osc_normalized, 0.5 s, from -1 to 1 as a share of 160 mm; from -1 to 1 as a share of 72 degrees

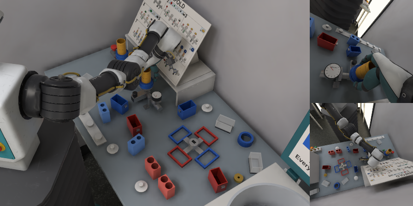R 526 -303 109, 0 0 -100, -33 94 0, 58, tips 15 10 124, 21 83 125, 4 83 125, -12 85 122, -28 85 109. Base. Camera -555 -525 1186, 66 11 -74, 17 -99 0

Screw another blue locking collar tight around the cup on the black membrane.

[-0.003, 0.000, -0.001, -0.004, 0.000, -0.329, 0.17, 0.005, 0.052, -0.005, -0.005, -0.029, -0.003, 0.000, -0.012, -0.002, 0.000, -0.038, 0.001, 0.001, -0.026, 0.001, 0.000, 0.000, 0.000]
